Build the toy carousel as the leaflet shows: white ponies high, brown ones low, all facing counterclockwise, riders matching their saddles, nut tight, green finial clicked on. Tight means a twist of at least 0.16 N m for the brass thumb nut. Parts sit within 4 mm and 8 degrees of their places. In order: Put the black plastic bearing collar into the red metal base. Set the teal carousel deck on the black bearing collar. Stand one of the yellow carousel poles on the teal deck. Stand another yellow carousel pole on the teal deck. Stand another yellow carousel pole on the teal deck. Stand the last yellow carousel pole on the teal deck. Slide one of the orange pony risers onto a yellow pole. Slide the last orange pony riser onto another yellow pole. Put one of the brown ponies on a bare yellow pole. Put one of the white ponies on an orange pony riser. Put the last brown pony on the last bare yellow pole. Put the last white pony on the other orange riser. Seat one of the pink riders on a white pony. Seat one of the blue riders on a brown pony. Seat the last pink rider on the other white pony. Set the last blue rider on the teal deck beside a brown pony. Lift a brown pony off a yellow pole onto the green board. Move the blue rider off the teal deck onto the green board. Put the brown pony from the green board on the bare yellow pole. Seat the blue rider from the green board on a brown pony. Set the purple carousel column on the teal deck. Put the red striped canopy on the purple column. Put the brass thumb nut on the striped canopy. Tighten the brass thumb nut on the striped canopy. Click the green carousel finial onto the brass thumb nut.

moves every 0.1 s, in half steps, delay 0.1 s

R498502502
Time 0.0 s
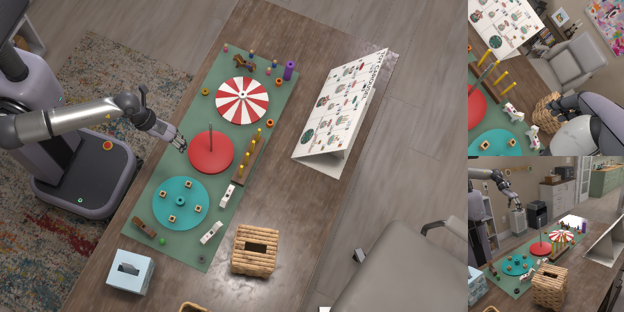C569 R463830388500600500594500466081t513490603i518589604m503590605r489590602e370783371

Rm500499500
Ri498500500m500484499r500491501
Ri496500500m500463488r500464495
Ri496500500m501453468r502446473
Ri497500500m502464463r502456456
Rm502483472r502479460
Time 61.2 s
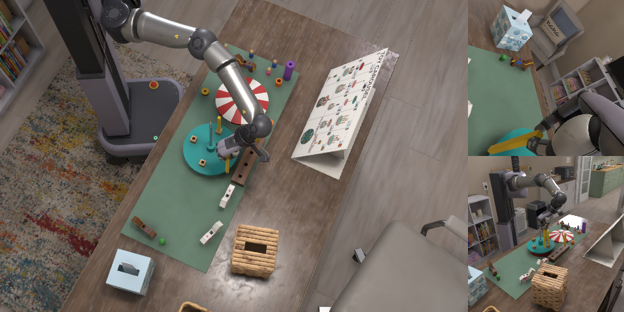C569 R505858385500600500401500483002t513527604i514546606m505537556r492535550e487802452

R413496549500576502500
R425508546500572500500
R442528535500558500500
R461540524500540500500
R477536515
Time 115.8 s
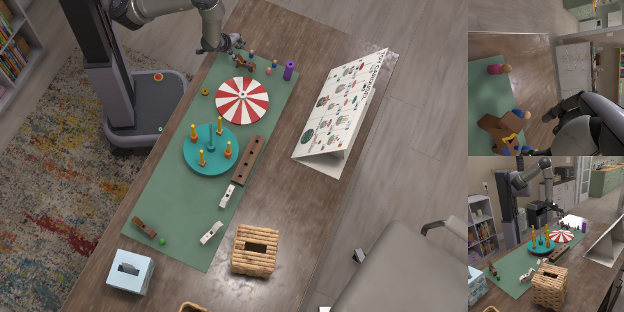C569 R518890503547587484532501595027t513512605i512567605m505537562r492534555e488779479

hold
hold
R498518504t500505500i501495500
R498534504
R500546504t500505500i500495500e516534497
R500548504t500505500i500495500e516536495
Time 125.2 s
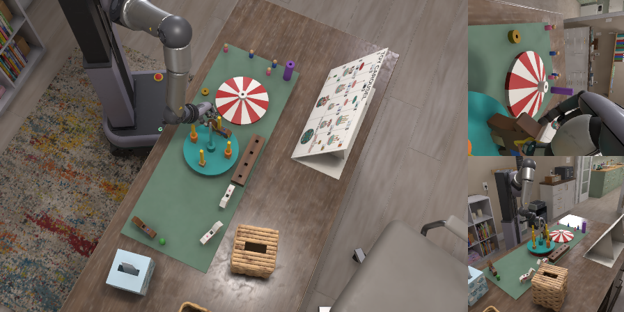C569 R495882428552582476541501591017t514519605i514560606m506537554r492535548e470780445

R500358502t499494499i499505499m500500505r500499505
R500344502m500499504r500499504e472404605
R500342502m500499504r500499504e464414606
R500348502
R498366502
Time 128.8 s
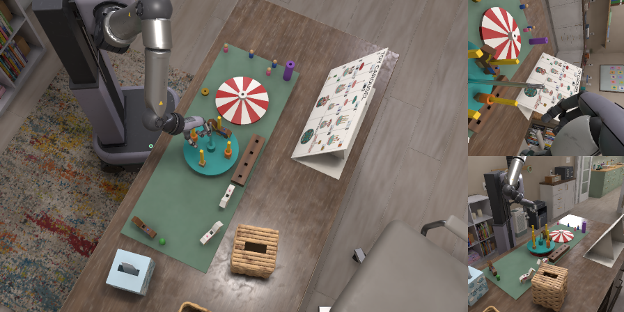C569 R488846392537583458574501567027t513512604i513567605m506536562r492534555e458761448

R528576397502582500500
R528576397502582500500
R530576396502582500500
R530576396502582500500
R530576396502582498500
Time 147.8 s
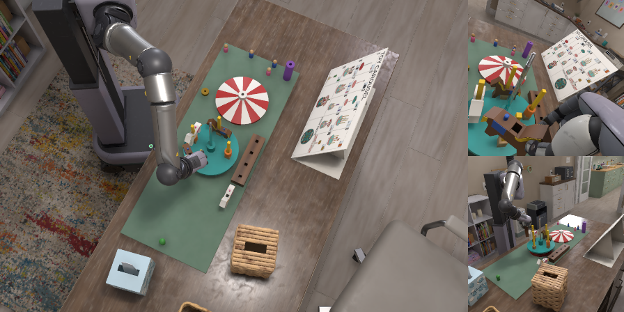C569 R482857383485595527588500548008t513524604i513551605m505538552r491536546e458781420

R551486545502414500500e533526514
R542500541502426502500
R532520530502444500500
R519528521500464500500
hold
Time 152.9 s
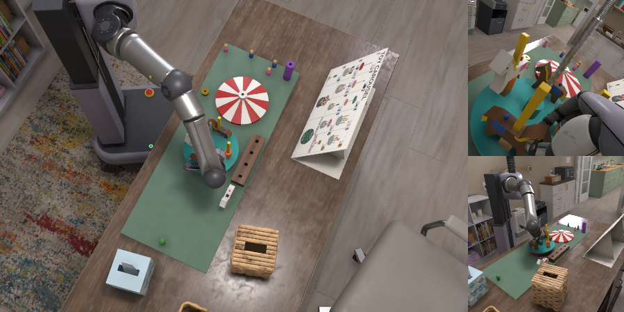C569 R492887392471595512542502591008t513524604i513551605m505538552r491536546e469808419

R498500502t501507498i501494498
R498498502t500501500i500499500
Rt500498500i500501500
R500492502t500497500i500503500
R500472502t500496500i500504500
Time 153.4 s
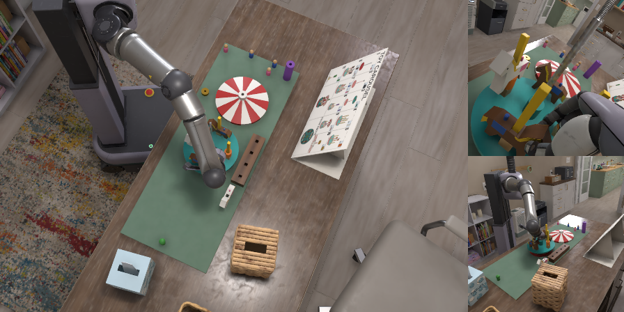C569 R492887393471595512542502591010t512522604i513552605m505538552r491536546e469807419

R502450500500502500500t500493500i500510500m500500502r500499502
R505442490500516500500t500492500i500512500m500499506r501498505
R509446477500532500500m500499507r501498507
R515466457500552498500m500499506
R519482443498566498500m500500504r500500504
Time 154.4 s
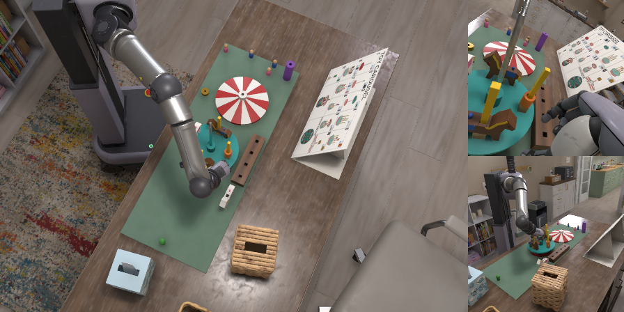C569 R498878379482595524583502555026t512512604i513566605m505537562r492534555e462804413

R526524435496584498500
R524528439496584498500
R521530445496582498500
R517532453496582498500
R512536463496580500500e504476508
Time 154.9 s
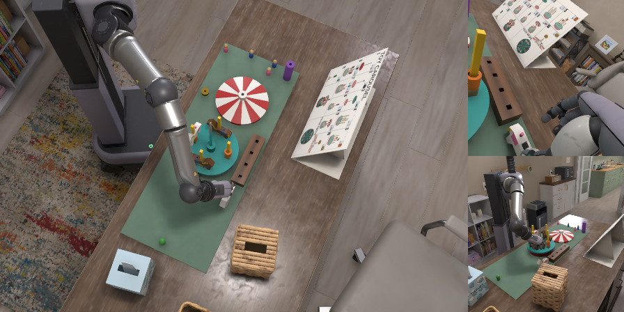C569 R504882367499596528600501502027t512512604i513566605m505537562r492534556e460805411

R508540474496566500500e502482504
R505544484496550500500
R502534492498530500500
R500522496
hold
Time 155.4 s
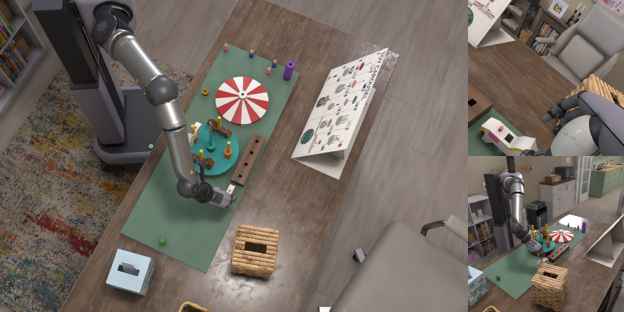C569 R506889361510596524592500461027t512512604i513566605m505537562r492534556e460803412

hold
hold
R500518502498500500500t500504500i499496500
R502534502t500505500
R502546500498498500500t500505500i500495500
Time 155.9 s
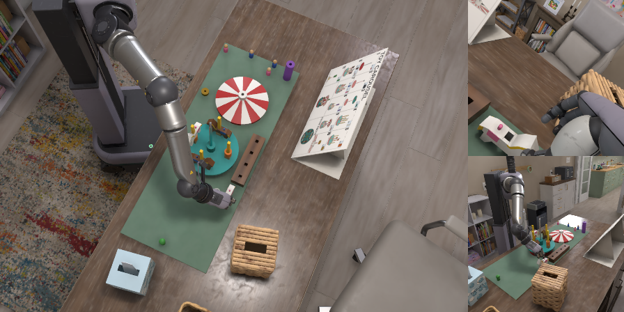C569 R506891361511597524591500458024t512514604i512564605m505537562r492534556e460804412

R502548500t500504500i500495500
R500540500t500504500i500495500
R500530502t500504500i500495500
R500518502t500504500i500495500
Rt500504500i500495500
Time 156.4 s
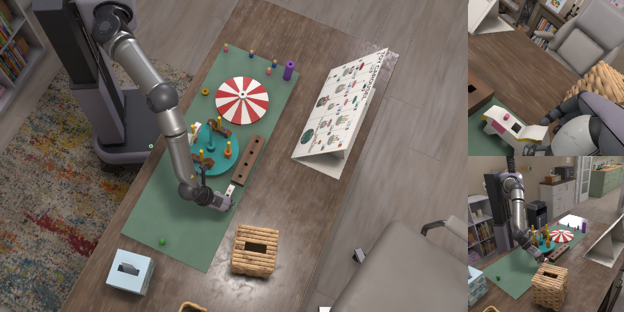C569 R506899360511597523591500459015t513520604i512558605m505537562r492534556e460811410

Rt500504500i500495500
Rt500504500i501495500
Rt500504500i501495500
Rt500503499i500496499
Rt501508498i501491497m500500498r500500498
Rt501513496i502487495m500500497
R500498502t501514496i502487495r500500497
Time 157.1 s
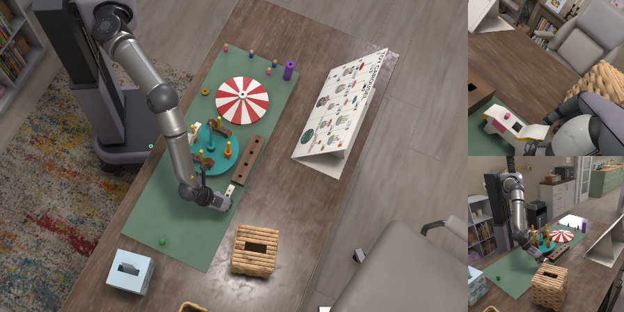C569 R506900360511597523591500459008t513523605i513552605m505537562r492534555e460812410

R500472502t501515495i502487495m500500497
R500442502r500500498
R500410502500498500500m500500497r500500498
R500390504500494500500
R500392504500474500500t501514496m500500497r500500498e497436514
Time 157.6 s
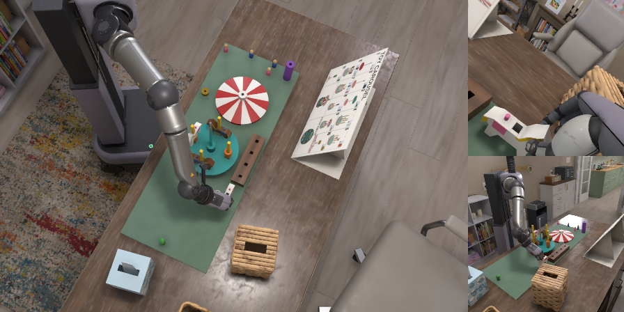C569 R506893360511597523591500459007t513525604i513552605m505537557r492534552e460806411

R498400506500454500500
R494414508502432500500m500500498r500500498
R489420511502422500500
R485424519502416502500t502514496m500501498r500501498
R480428527502414502500
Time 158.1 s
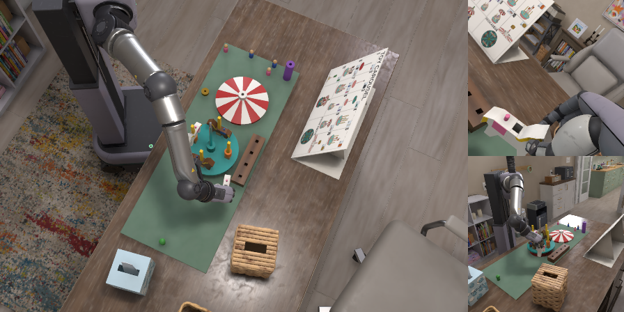C569 R506874361504597526599499489007t512524604i513552605m505537554r492534549e459799412

R476434537502414502500
R469440542504412502500
R463450550504412502500r500501499
R457460556504412502500
R454470563504414502500
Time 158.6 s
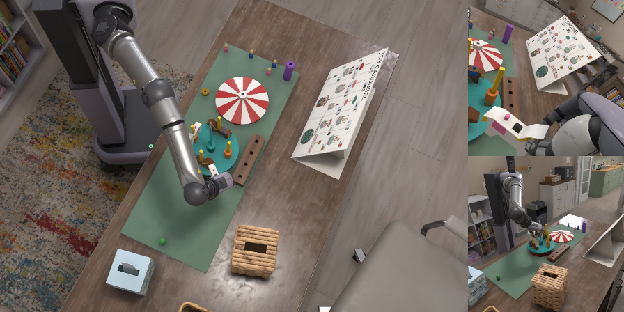C569 R501861367487596524589501546008t513524604i513552605m505538553r492535548e457804410

R456478570504414502500e524460529
R460482574502414502500
R467484578502412502500
R479484581502412502500
R495484584502412502500
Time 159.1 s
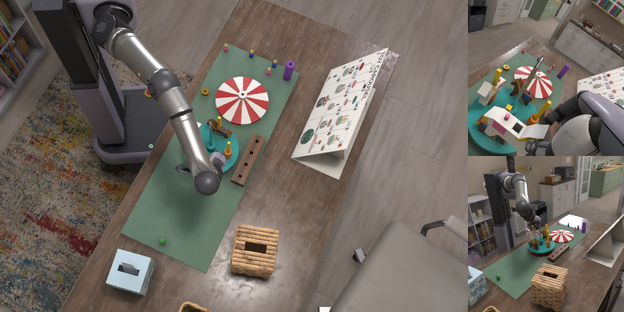C569 R492856379475596513549501587008t513524604i513552605m505538553r492536547e463797415

R513486583502414502500
R527486578502414502500
R542488573500414504500
R550488565500412504500e542498567
R557490559500412504500e540508564
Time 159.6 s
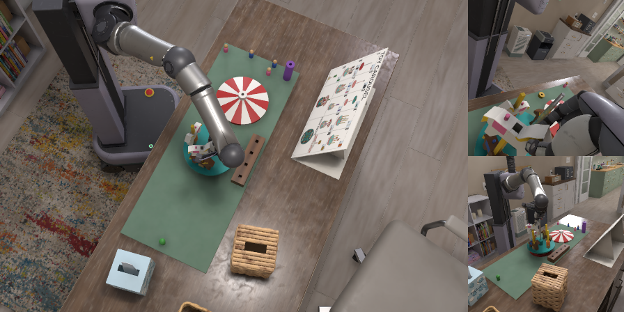C569 R494853394470595497493500600008t513524604i513552605m505538553r492536547e473792430

R557492555500412502500e540512570
R555496551500414502500e543520581
R551502549500414502500e543524593
R545510545500414502500e536524600
R538518540498418502500e534524598
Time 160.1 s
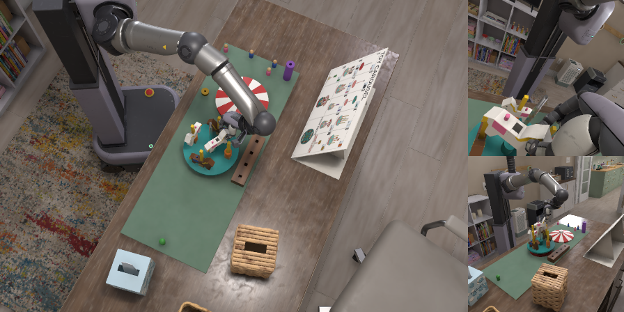C569 R506851404475595480438500579008t513524604i513552605m505538553r492536547e482795445

R526530530498434502500e523522582
R517538519498452502500e516526561
R507532510
R502520504500486500500
hold
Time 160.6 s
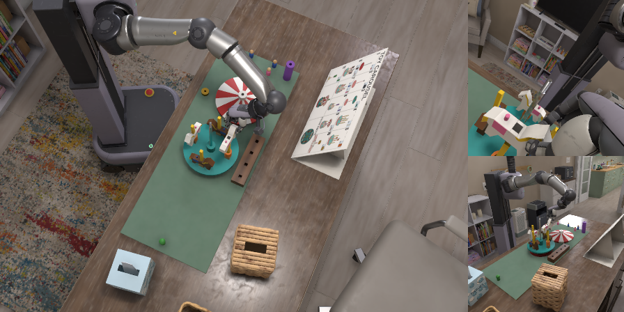C569 R512857409484594471411500546008t513524604i513552605m505538553r492536547e487800459

R498502502
hold
hold
R498502504
R496502504500500498500
R494502506500500496500
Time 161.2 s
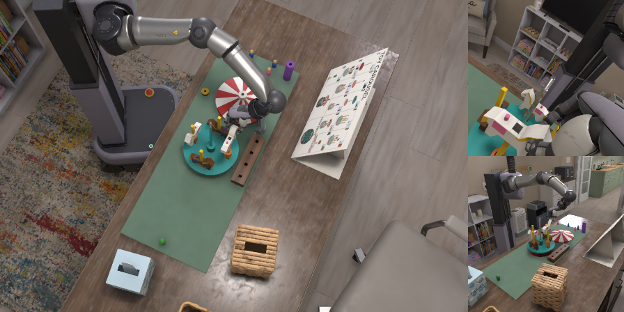C569 R512858409485594470410500544008t513524604i513552605m505538553r492536547e487801460

R492504506
R494506504500500496500
R494510504
R498512502
R498512502
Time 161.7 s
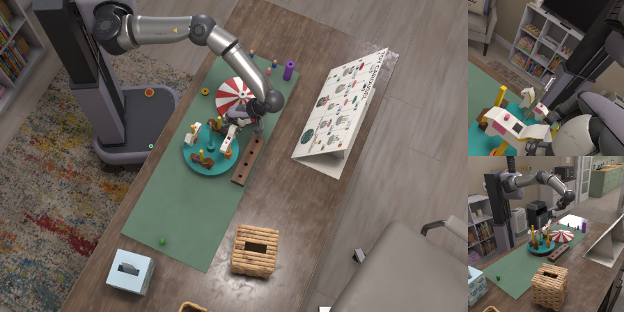C569 R511858409487595471410501544008t513524604i513552605m505538553r492536547e487800462

R498512502
R498512502
R498510502
R498510502
R498508502
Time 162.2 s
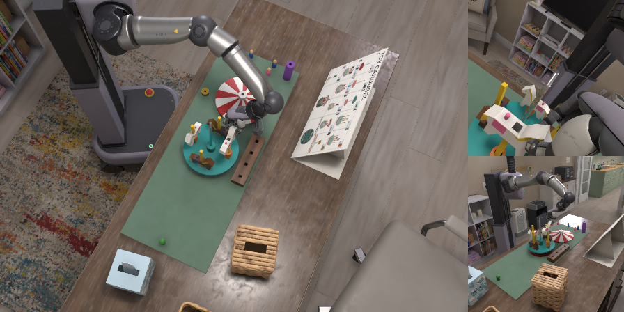C569 R511861409487595471410502544008t513524604i513552605m505538553r492536547e487801462

hold
hold
hold
hold
R498490500
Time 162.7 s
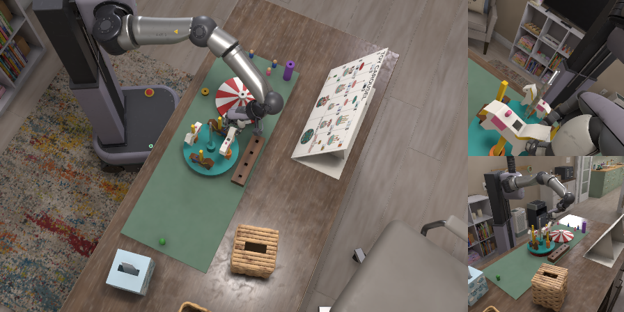C569 R511862409488595471410502544008t513524604i513552605m505538553r492536547e487801462

R498482500
R498480502
hold
hold
R498498502
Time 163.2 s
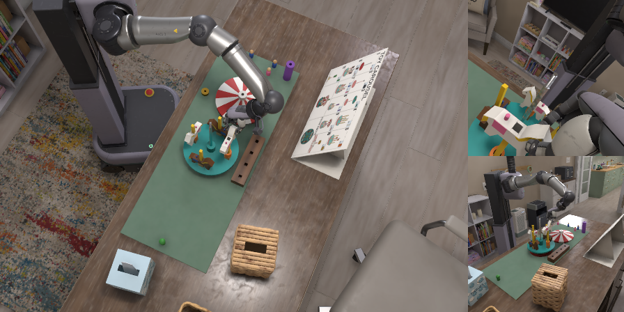C569 R511859409488595471410502544008t513524604i513552605m505538553r492536547e487800462

hold
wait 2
R498502500
R500502498500502500500
R500504496
R500506496502502502500
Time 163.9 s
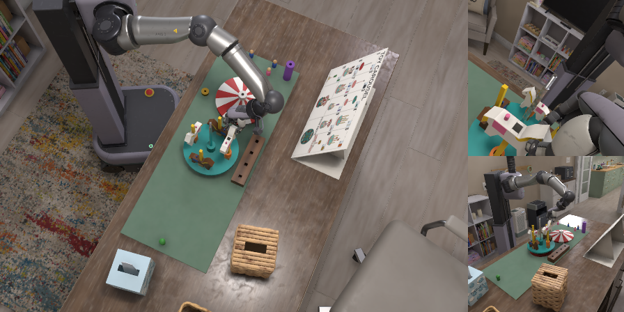C569 R511859409487595471410502544008t513524604i513552605m505538553r492536547e487800462

R500508498
R498510500
R498510502
R498510502
R498510502
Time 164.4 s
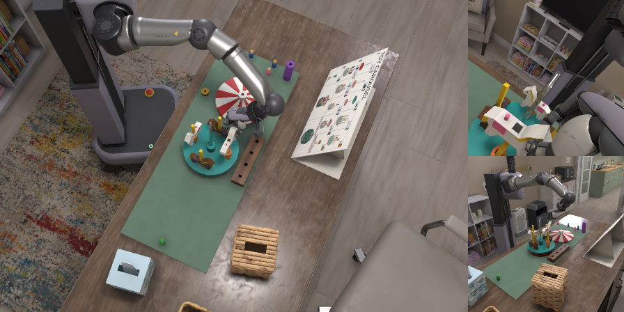C569 R511861408486595472411500545008t513524604i513552605m505538553r492536547e487802460

R498508502
R498506502
hold
hold
hold
R498510502498502500500
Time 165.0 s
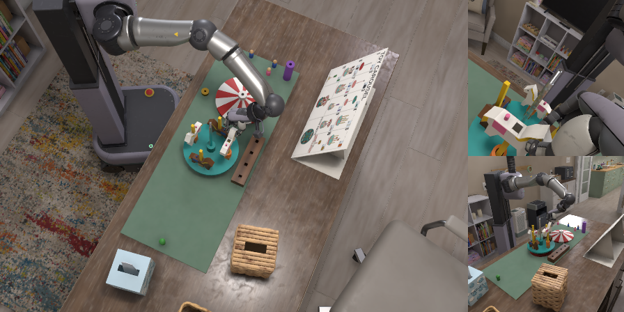C569 R511862408486595472411500545008t513524604i513552605m505538553r492536547e487803460

R498520502
R498534502
R498542502
R498550502500500498500
R498554502
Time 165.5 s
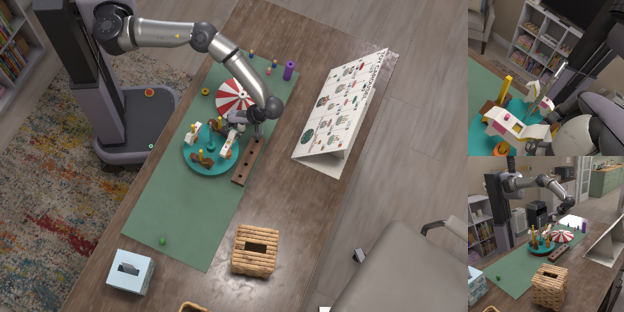C569 R511867408486595471411501545008t513524604i513552605m505538553r492536547e487805459

R498554502
R498552502
R498546502
R498540502
R498532502
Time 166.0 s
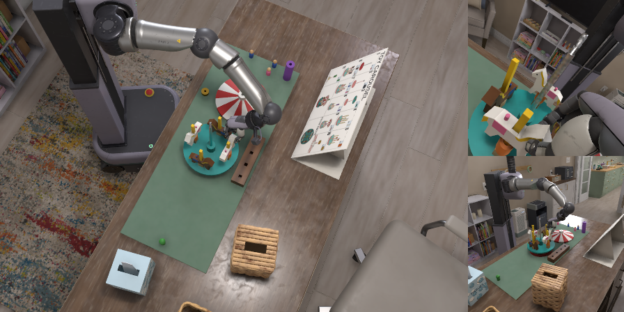C569 R511877408486595471411501545008t513524604i513552605m505538553r492536547e488811458

R498524502
hold
hold
hold
hold
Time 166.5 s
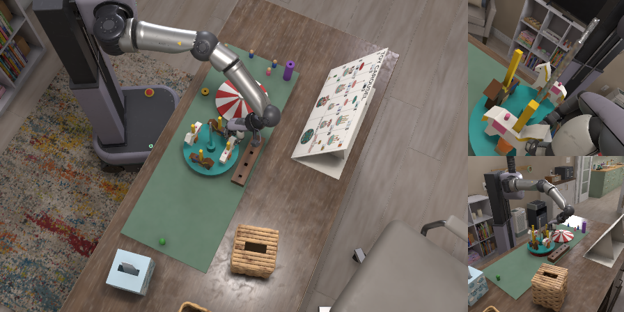C569 R511880408487595471411501545008t513524604i513552605m505538553r492536547e488814457

Rt501507498i501493498
R498498502t499500500i500499500
Rt500498500i500501500
R500492502t500497500i500503500
R500472500t500497500i500504500
R502452504500502500500t500493500i500509500m500500502r500499502
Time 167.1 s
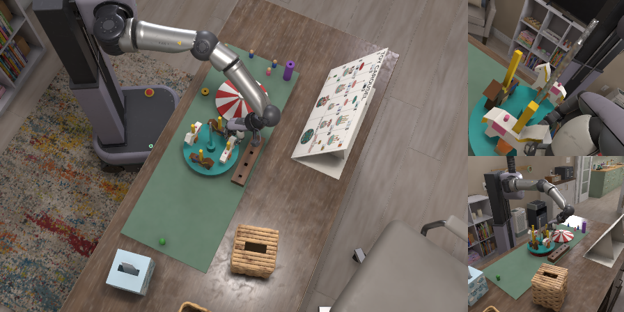C569 R511880408487595471411501545012t513521604i513554605m505538553r492536547e488813457

R509444525500514500500t500492500i500510500m500499506r500499504
R519450547498528502500i500508500m500498506r500498506
R530472574496546504500m500499506r500499505
R541492591496562504500i500502500m500500504r500499504
R544512601496572506500m500500503r500500503
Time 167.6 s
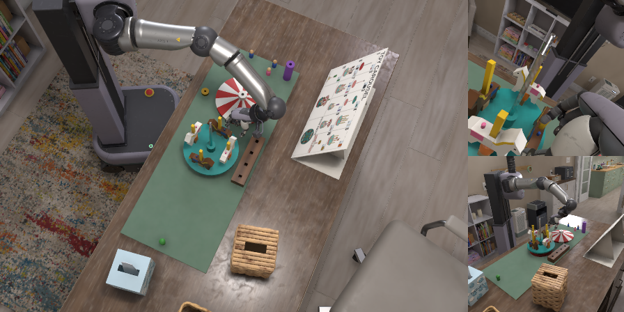C569 R514871416482594473419501559024t512514604i513565605m505536560r492534553e488809458

R546520605496576506500
R546526605498578506500m500500501
R546528605498578506500
R546530605500580506500
R546532605500580506500
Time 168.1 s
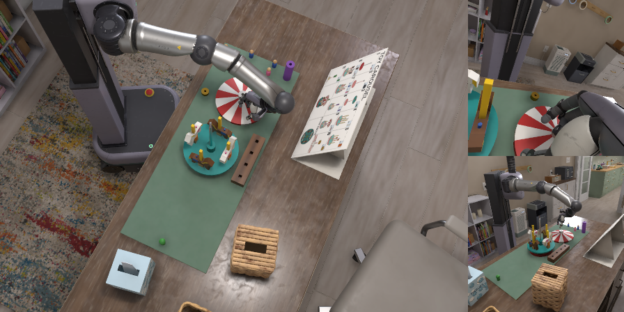C569 R523875436466593483458501591025t513513604i513565605m505536562r492534555e488816455

R546532605500580506500
R546532605500580506500
R546532605502580506500
R546532603502580506500
R546532603502580506500e503464544
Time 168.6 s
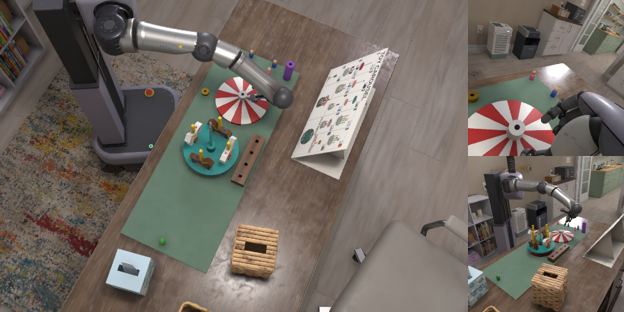C569 R532881457458591503510501600025t513513604i513565605m505536562r492534555e488817459

R544534603502580506500e501460552
R542534603504578504500
R540536601504578504500
R540536599504578504500
R537538594504578504500
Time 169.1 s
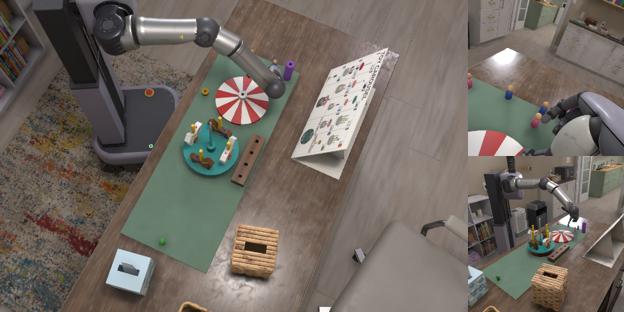C569 R541887477463589527559500581025t513513604i513565605m505536562r492534555e489812468

R533542586506578502500
R528546576506576502500
R521552557504564502500
R512554541502546502500
R505544522500528500500
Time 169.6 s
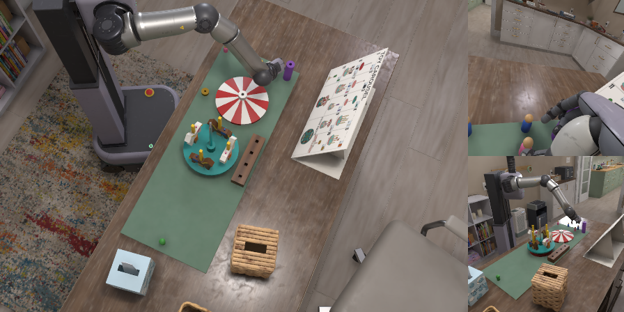C569 R548895493478587545590500543025t513513604i513565605m505536562r492534555e487809479

hold
hold
hold
R500502502500500500500
hold
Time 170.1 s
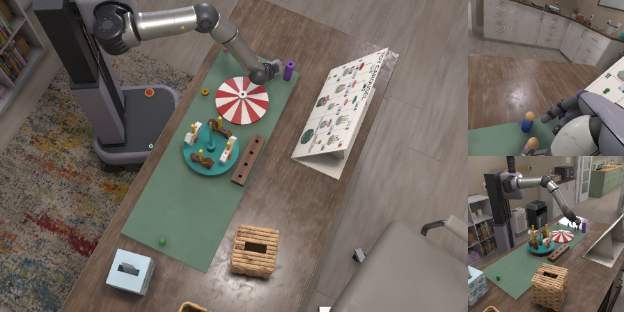C569 R548900495483587547594500535025t513513604i513565605m505536562r492534555e487811481

hold
hold
R500518500t500504500i500496500
R500536500500498498500t500505500i500495500
R500552500
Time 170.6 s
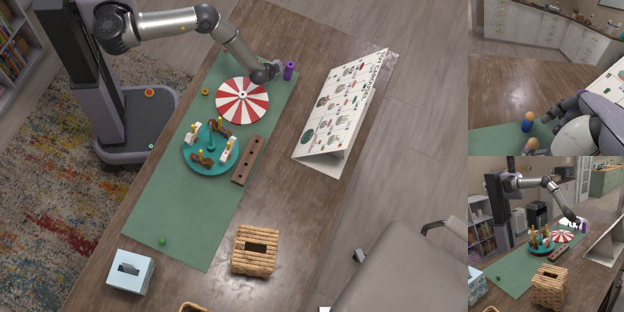C569 R548901495482587547594500535023t513514604i513564605m505536562r492534555e487811480

R500554500t500504500i500495500
R500546502t500504500i500495500
R498534502
Rt500504500i500495500
Rt500504500i500495500
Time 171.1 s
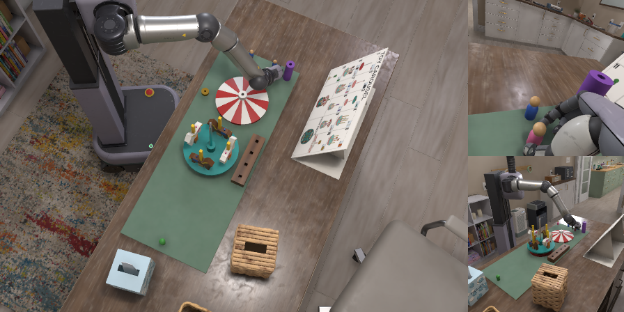C569 R549909495482587547593500536014t513520604i513557605m505536562r492534555e488820478

Rt500504500i500495500
R500502502t500504500i500495500
Rt500504500i501495500
Rt500501499i500498499
Rt500505499i501494498m500500499r500500499
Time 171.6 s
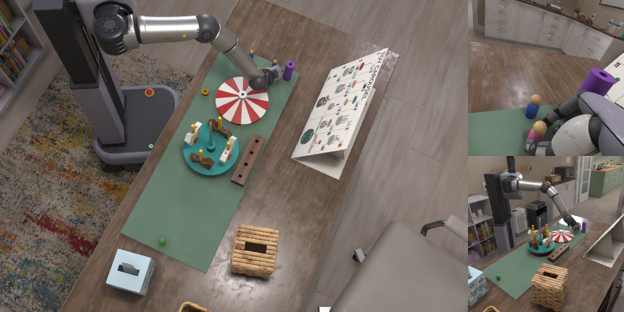C569 R549910495483587547593499536007t513524605i513552606m506536562r492534555e488821478

Rt501510497i502490496m500500497r500500497
R498496502t501511497
R498474500t501512497i502489497m500500497
R498444500m500500497r500500498
R496406496500504500500t501511497r500500498
